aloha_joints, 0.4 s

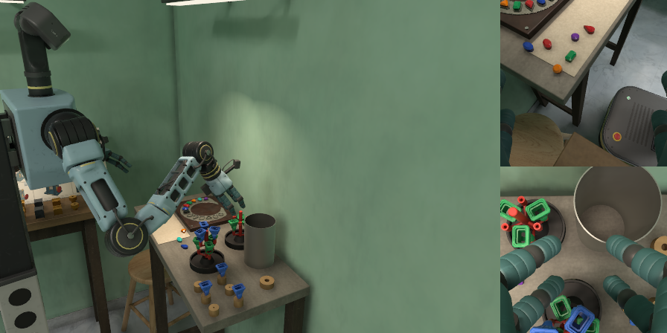R joints 6 33 0 124 25 -97 114, 487 -326 203, 50 -10 -86, -15 -99 2, 33, tips 19 -24 131, 19 25 131, -19 24 131, -19 -24 131. L joints -34 26 34 122 -88 89 -164, 312 283 156, 27 -76 -59, -93 -37 5, 112, tips 19 66 131, 19 -66 131, -19 -66 131, -19 66 131. Torso joints 830. Base. Camera -127 -1200 741, 57 74 -36, 80 -61 2
[-0.593, 0.461, 0.594, 2.121, -1.540, 1.553, -2.856, 1.00, 0.019, 0.066, 0.131, 0.019, -0.066, 0.131, -0.019, -0.066, 0.131, -0.019, 0.066, 0.131, 0.104, 0.577, -0.001, 2.169, 0.428, -1.691, 1.998, 0.29, 0.019, -0.024, 0.131, 0.019, 0.025, 0.131, -0.019, 0.024, 0.131, -0.019, -0.024, 0.131, 0.830, 0.000, 0.000, 0.000]

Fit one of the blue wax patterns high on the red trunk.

[-0.592, 0.462, 0.593, 2.121, -1.541, 1.552, -2.855, 1.00, 0.019, 0.066, 0.131, 0.019, -0.066, 0.131, -0.019, -0.066, 0.131, -0.019, 0.066, 0.131, -0.298, 0.558, 0.479, 2.254, 0.613, -1.467, 1.730, 0.29, 0.019, -0.024, 0.131, 0.019, 0.025, 0.131, -0.019, 0.024, 0.131, -0.019, -0.025, 0.131, 0.830, 0.000, 0.000, 0.000]
